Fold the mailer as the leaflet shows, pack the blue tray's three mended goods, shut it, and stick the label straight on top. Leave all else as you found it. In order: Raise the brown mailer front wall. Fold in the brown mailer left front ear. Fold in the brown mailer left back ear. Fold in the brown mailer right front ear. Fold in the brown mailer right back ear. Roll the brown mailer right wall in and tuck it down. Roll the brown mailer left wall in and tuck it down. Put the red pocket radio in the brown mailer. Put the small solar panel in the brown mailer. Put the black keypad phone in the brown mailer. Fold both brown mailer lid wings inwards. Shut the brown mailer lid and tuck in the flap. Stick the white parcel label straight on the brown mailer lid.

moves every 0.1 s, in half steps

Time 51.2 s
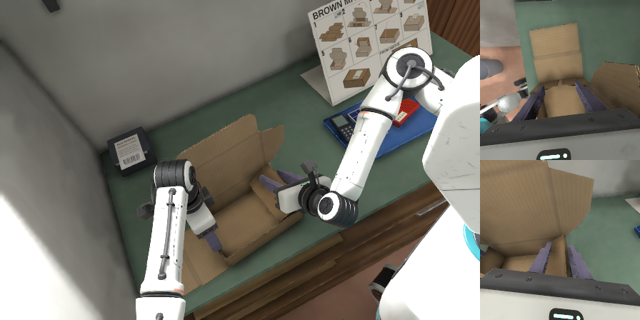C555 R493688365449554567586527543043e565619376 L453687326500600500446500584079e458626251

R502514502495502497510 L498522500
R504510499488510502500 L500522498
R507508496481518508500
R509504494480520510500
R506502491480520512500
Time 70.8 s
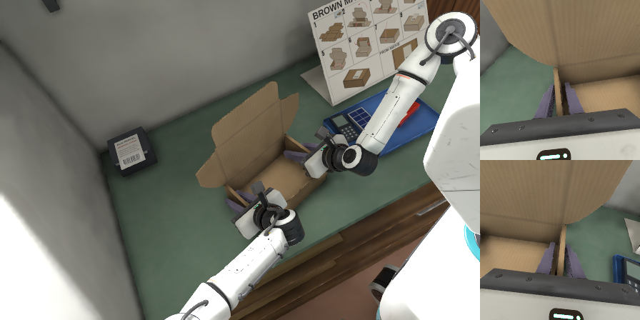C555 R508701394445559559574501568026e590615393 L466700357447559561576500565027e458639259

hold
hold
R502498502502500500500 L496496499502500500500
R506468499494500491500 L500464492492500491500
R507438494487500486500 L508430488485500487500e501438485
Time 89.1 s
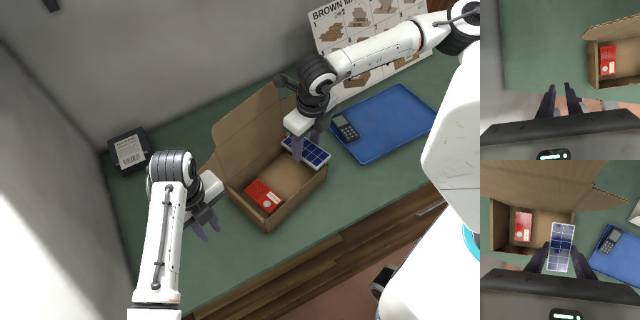C555 R517676375494600508574499567055e590608391 L458672320500600500575500566024e459619246

R429550484
R460580494
R484598503
R497594505
R501576504
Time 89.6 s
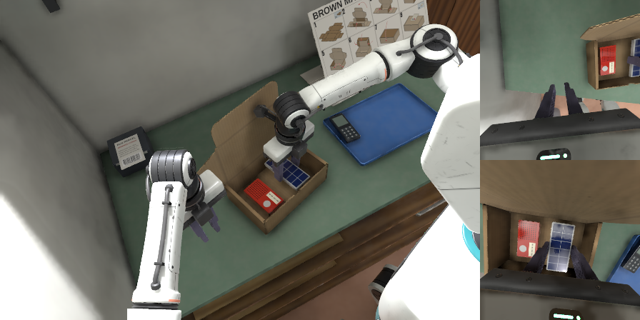C555 R504697372493599508574500567055e579619389 L458672320500600500575500566024e459619246

R500552502
R500532502500500500512e498508500
R500514502
hold
hold
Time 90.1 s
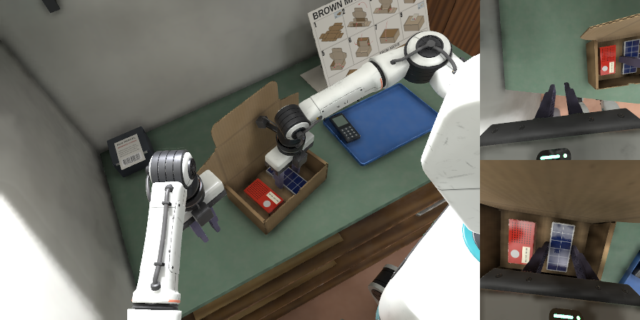C555 R504705372493599508574500567056e579622389 L458672320500600500575500566024e459619246

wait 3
R500500500
hold
hold
R502456500
R502412498
R502396498
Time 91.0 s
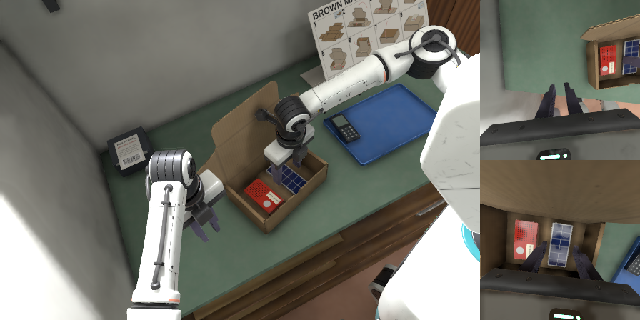C555 R504695372493599508574500567067e580618389 L458672320500600500575500566024e459619246

R504402501500500500486
R521414514500502500500
R541434530500504500500
R561464548500510500500
R574490562500516498500e574490531
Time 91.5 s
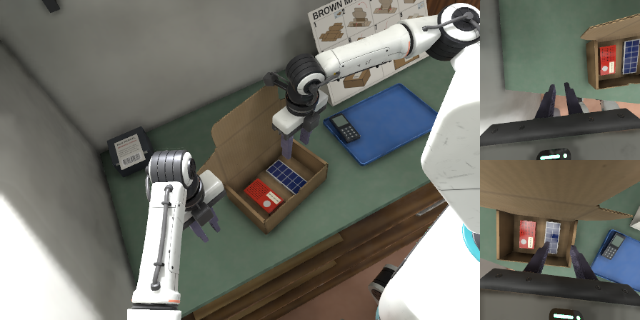C555 R513675378493599509577500564053e591609391 L458672320500600500575500566024e459619246

R578502568500518498500e578498531
R578504568500518498500e579504526
R576506568500518498500
R574506570500518500500
R574506570500518500500
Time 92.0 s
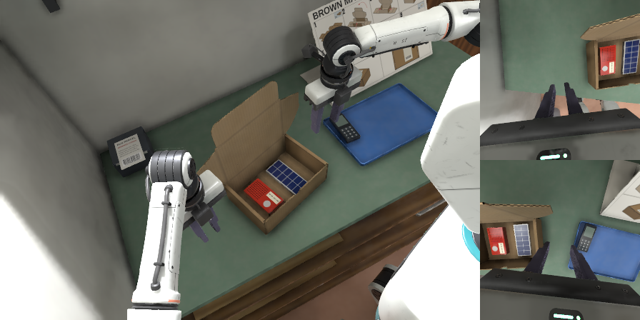C555 R534676397494599509587501550053e613611398 L458672320500600500575500566024e459619246

R574510570500518498500
R569524565502518498500
R559542557502516498500e552520505
R538556535500510498500e529518504
R515558515
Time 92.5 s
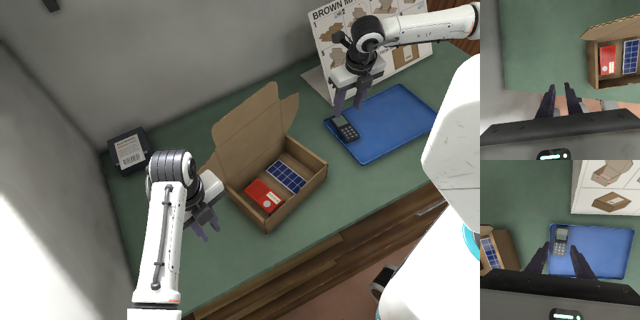C555 R550683412496599510593500537053e628617401 L458672320500600500575500566024e459619246

R503540505
R500518502
R500506500
hold
hold
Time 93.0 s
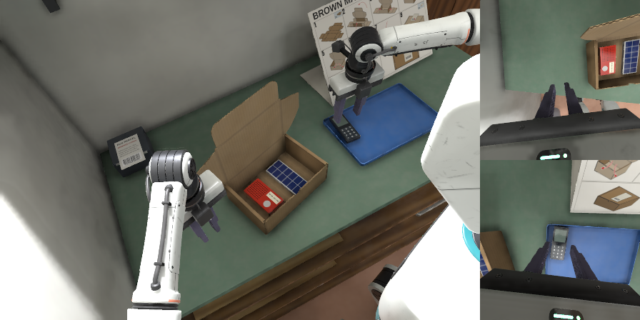C555 R551691413497599510593499537053e628619401 L458672320500600500575500566024e459619246

hold
R499514504
R496530509
R495538507
R497536505
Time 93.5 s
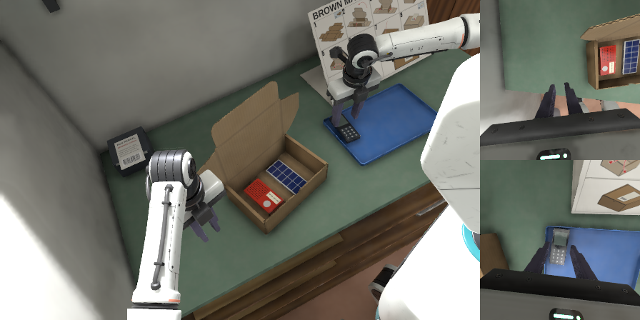C555 R550697415497599510593499537053e627621402 L458672320500600500575500566024e459619246

R500536502
R500534502
R500528500
R500518500
R500510500
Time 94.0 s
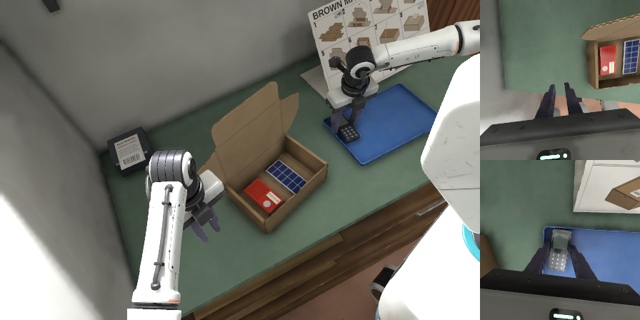C555 R550704415497599510593499537053e626624403 L458672320500600500575500566024e459619246

hold
hold
R500498500500502502460
R500498500500502502460
R500500500500500500460
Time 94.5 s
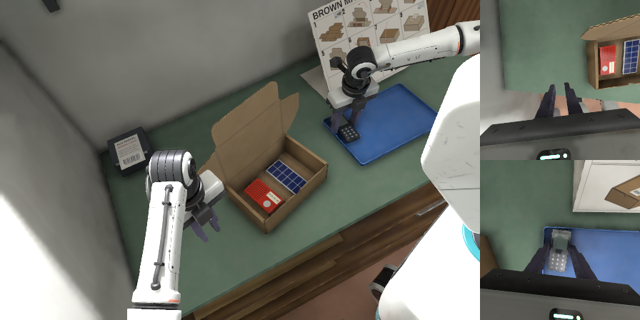C555 R550704415496599510593500536053e627625403 L458672320500600500575500566024e459619246

hold
hold
R500500500500500500490
R500500500500500500490
R500500500500500500490
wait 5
R500454500
R500408500e504460491
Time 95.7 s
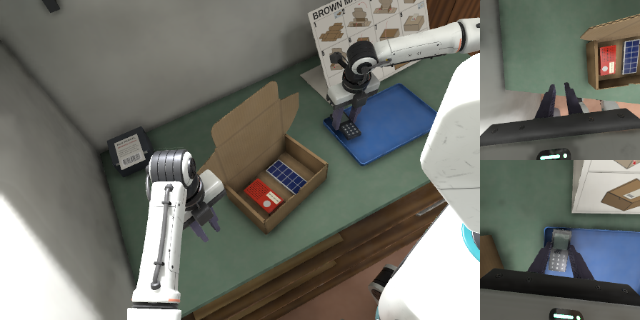C555 R550698415496599510593500536045e627624403 L458672320500600500575500566024e459619246

R501390496500494500500
R502396489500490498500
R497420466500486498500
R487444439500484500500
R459470431500484500500
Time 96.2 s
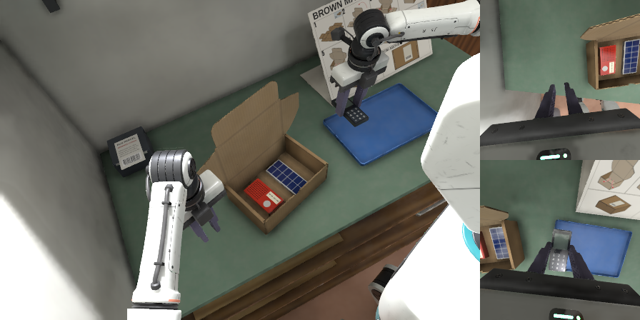C555 R549677408495599510589500545045e628614400 L458672320500600500575500566024e459619246

R430488431500484500500e431474492
R415500434500484498500
R411500437500482500500
R414500438498482502500
R414500440498484502500
